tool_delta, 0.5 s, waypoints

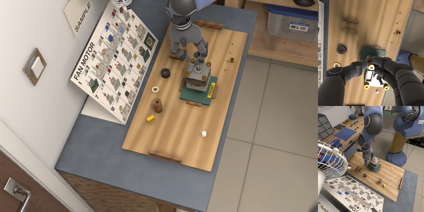R 7 1170 863, 14 99 -2, 98 -14 -17, 13, tips 0 -19 176, 15 13 176, -15 20 178. Base. Camera 1330, -9 87 49, 100 10 0

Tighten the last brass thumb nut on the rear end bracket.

R500500498500500500508t500497501i500509502m500503501 B500500500
